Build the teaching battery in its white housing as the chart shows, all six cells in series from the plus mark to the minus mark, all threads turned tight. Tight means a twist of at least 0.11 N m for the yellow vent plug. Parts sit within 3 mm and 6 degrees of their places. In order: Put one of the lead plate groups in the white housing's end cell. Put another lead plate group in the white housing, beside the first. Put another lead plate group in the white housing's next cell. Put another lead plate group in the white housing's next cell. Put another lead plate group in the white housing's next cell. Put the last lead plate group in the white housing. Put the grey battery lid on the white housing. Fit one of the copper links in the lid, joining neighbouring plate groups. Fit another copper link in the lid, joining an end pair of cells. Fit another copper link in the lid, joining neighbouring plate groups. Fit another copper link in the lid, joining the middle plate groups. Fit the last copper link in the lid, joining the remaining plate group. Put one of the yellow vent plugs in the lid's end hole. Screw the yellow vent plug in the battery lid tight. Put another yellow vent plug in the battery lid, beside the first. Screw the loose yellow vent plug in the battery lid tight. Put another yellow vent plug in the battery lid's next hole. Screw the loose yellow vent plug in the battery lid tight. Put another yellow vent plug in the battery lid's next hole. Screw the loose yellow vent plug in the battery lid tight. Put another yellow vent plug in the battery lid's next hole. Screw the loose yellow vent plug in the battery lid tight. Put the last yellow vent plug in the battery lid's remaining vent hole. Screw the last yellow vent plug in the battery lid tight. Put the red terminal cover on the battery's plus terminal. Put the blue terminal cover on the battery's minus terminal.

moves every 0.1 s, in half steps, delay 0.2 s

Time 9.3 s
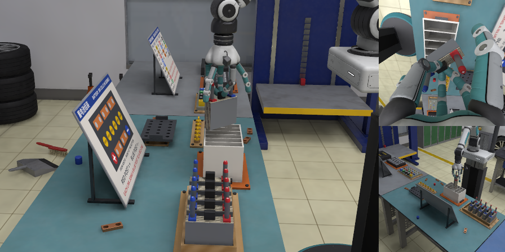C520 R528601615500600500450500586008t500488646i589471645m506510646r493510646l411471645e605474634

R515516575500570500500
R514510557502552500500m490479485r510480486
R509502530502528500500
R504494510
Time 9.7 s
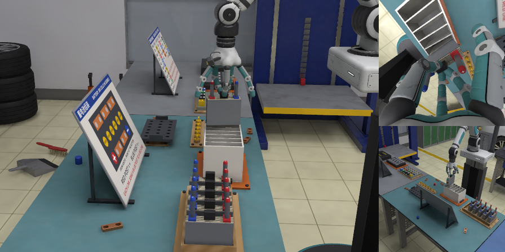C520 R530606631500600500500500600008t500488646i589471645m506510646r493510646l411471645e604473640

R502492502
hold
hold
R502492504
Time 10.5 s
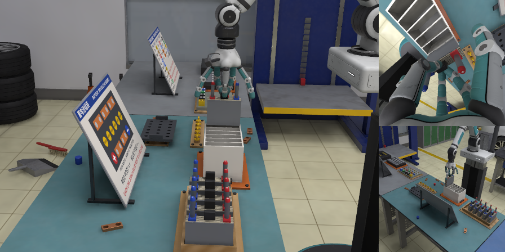C520 R530607633500600501504499600008t500488646i589471645m506510646r493510646l411471645e604474640

R502496506
hold
R502494502
R502496502
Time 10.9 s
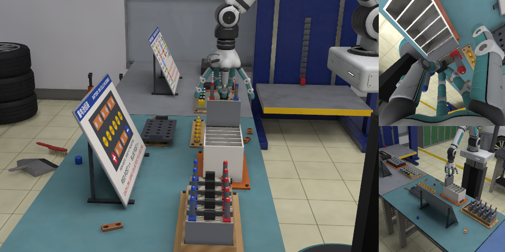C520 R530608633500600501504499600008t500488646i589471645m507510646r493510646l411471645e603474641

R502500502
R502504502
R502504502
R502500502
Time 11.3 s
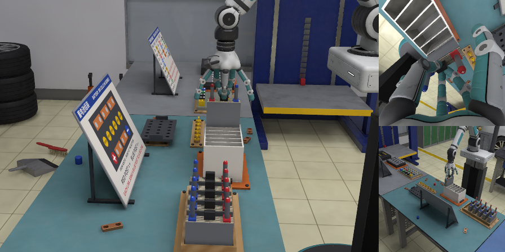C520 R530610633500600501504499600008t500488646i589471645m507510646r493510646l411471645e602475640

hold
hold
hold
R502512502
R502534502
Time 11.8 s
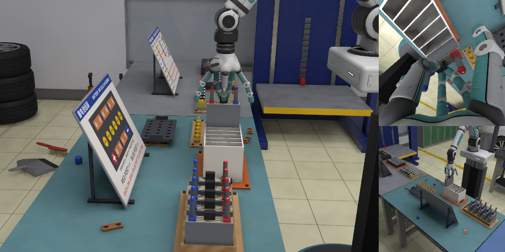C520 R530611633500600500504500600008t500488646i589471645m507510646r493510646l411471645e601475640

R502548500t500526481r508479486
R502548500
R504548500
R502548502
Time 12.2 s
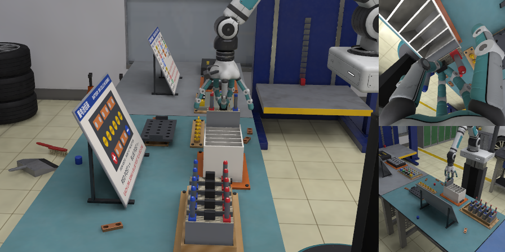C520 R530620633501600501504499600008t500488646i589471645m507510646r493510647l411471645e595480640

R502542502
R502532502
R502512500
Rt500526480m492479485
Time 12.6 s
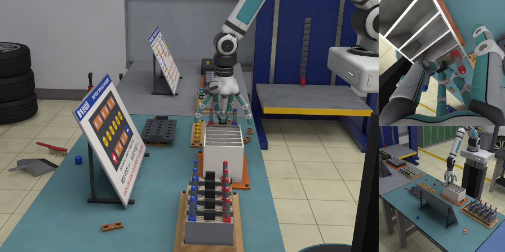C520 R530632633501600501504499600008t500488646i589471645m507510646r493510647l411471645e588486639

R502492502
hold
R502498502t500520486m493485490r507485490
R502496502t500507496m498494497r502494497
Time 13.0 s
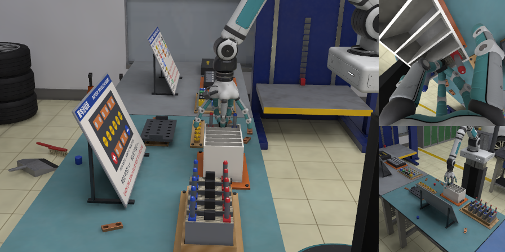C520 R530634633500600501504499600008t500488646i589471645m507510646r493509646l411471645e588487639

R502494502t500499500m500501500r500501500
Rm501501500
Rt500499500r499501500
R504498502t500497500i507498497m502503500r498503500l493498497
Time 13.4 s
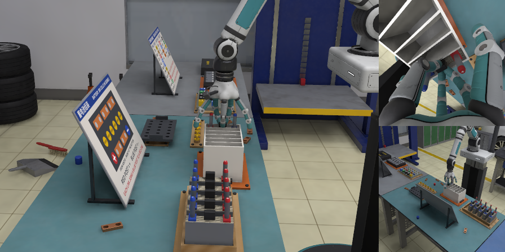C520 R530633633500600501504499600010t500486647i589471645m507511647r493510647l411471645e588487639

R504494502t500494500i513496493m504505500r496505500l487496493
R502476502t500491500i513496492m506508500r495508500l487496492
R502454498i513496491r495506500l487496491
R501444480i510497492r497504500l490497492
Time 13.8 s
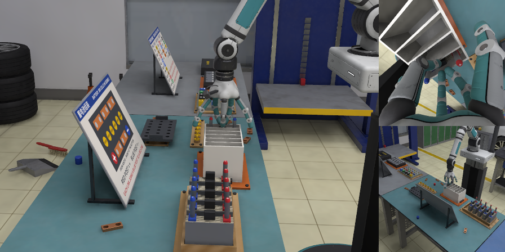C520 R530632633500600501504499600018t500482646i597468641m510514646r490513646l403468641e589485639

R496448456i508497494l492497494
R489468422i505498496l495498496
R486488393i504499497l496499497
R484498379i502499498l498499498
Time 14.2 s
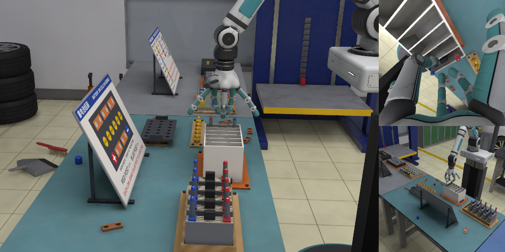C520 R529622626500600500504500600030t500477646i610464632m514519646r486518646l390464632e594481635

R484500379
R484498381
R484496383
R484498381
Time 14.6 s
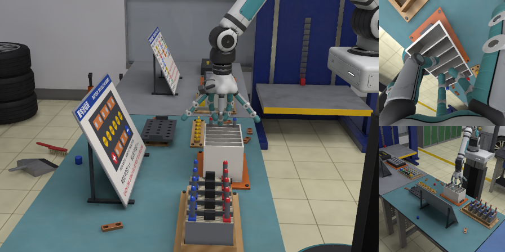C520 R525621599500600501504499600031t500477646i612463629m514519646r486519646l388463629e592487622

R484498381
R484500381
R486502383
R486514387
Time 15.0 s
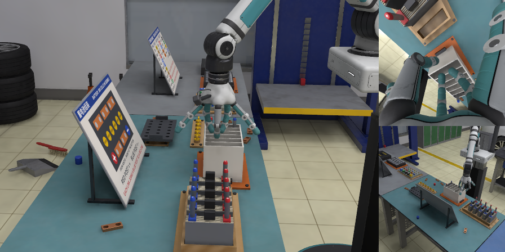C520 R521621573500600501504499600031t500477646i612463629m514519646r486519646l388463629e590496609

R488528398
R492544430
R495548462
R498530488
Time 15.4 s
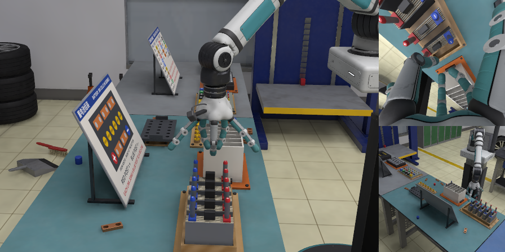C520 R518626549501600501504499600031t500477646i612463629m514519646r486519646l388463629e587510598

hold
hold
hold
hold
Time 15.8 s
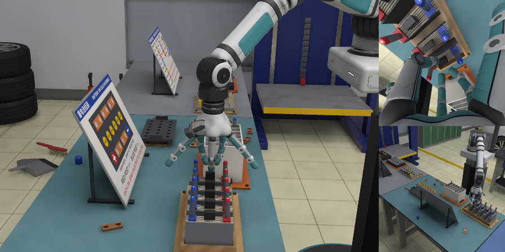C520 R517632546500600501504499600031t500477646i612463629m514519646r486519646l388463629e586513597

R498512502t500503500m498497500r502498500
R498526502t500505500m497496500r503496500
R498530502m497496500
R500524502t500505500m497496500r503496500
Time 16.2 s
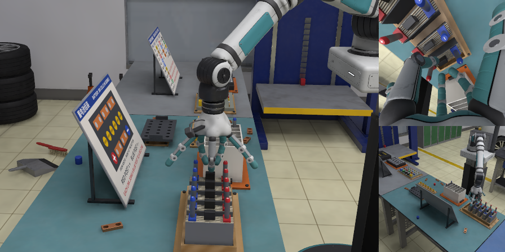C520 R517634546500600501504499600028t500478646i612463629m513518647r487518646l388463629e585516596

R502512502t500505500m497496500r503496500
R502502502t500505500m497496500r503496500
Rt500505500m500499500
Rt500505500r500500499
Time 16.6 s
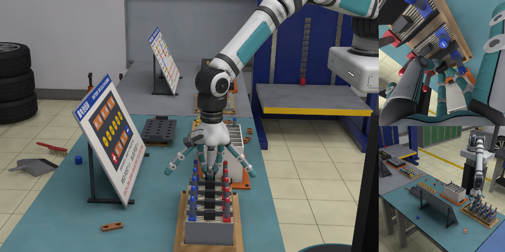C520 R517639546500600501504499600016t500485647i612463629m510514647r490514647l388463629e584518596

Rt500501500m499498499r501498499
Rt500509494i498501502m493490494r506491494l502501502
Rt500518487i495502504m488483488r512483488l505502504
Rt500524482i494502505m485479484r514479484l506502505
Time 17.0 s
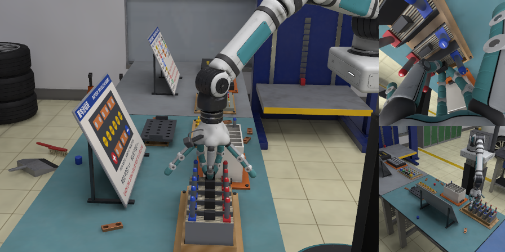C520 R517639546500600501504499600012t500488647i612463629m509513647r492513647l388463629e584518596

Rt500523483i494502505m487481485l506502505
Ri494502505l506502505
Ri494502504r512481486l506502504
Ri494502504m489481486l506502504
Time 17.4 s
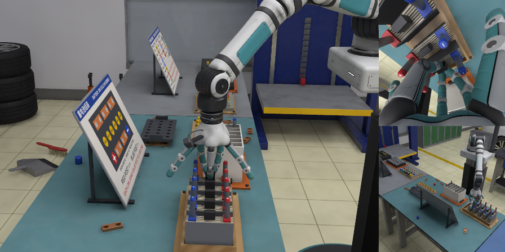C520 R517639546500600501504499600009t500489645i605466635m507511646r493511646l395466635e584518596

Ri494502504l506502504
R502492502i494502504l506502504
R502472502i494502504r511481486l506502504
R502446504i494502504l506502504
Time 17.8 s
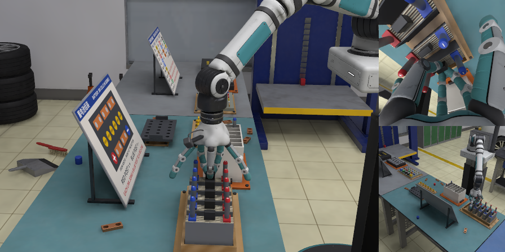C520 R517639546500600501504499600009t500489646i598468640m507511646r493511646l402468640e584518596

R502420508i493502503l507502503
R505404518
R509406540
R512414564
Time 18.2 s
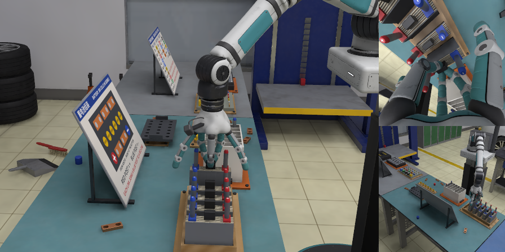C520 R517626547500600500504500600009t500489646i590471644m507511646r493511646l410471644e587508599

R513424579
R515430585
R517438589
R519446593
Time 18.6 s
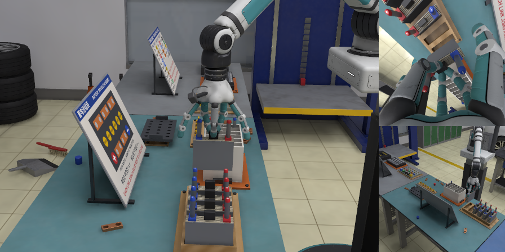C520 R519611563500600500504500600009t500489646i589471645m507511646r493511646l411471645e593492609

R519460597i500500501m490480486r510480486l500500501
R519472601
R518486603
R518492603
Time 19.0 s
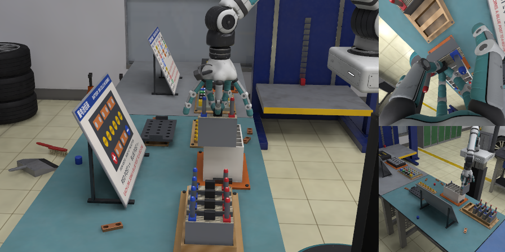C520 R523603584500600500504500600008t500489646i589471645m507511646r493511646l411471645e599481620

R520498603
R518500603
R518502603
R519502599
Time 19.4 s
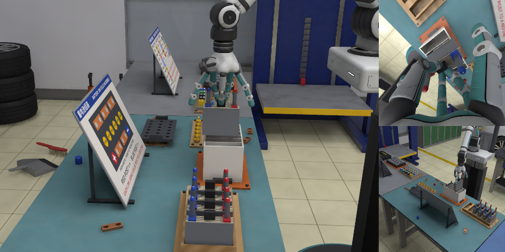C520 R527604606500600500504500600008t500489646i589471645m507511646r493511646l411471645e602476630

R515502581
R514500559
R507496530
hold
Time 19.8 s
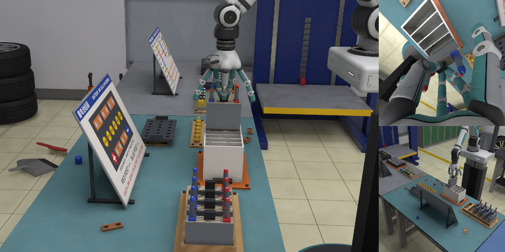C520 R530607623500600500504500600008t500489646i589471645m507511646r493511646l411471645e604474637

Rt500524482m491480486r509480485
hold
R504492502
R504494502
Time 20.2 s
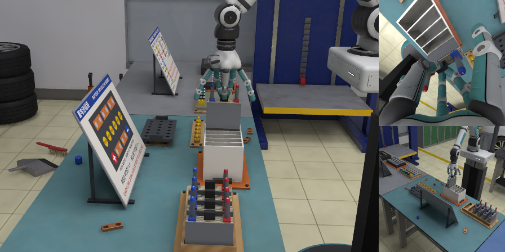C520 R530607624500600500504500600008t500489646i589471645m507511646r493511646l411471645e603474637

R502494502
R502496502500502500500
R502496504
R504496504
